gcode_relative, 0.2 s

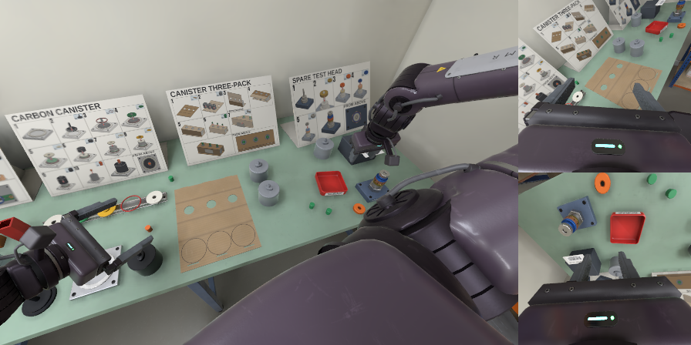R 281 -592 188, 17 -27 -95, 51 85 -15, 50. L 455 50 238, 37 -81 -45, -91 -22 -34, 110. Base. Camera 113 -47 653, 51 -40 -76, -61 -79 0

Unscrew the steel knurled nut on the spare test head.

T1 G91 G1 X-27.9 Y-41.5 Z-6.2 A6.8 B3.1 C-10.0 S50.3
T2 G91 G1 X0.5 Y-0.5 Z-0.2
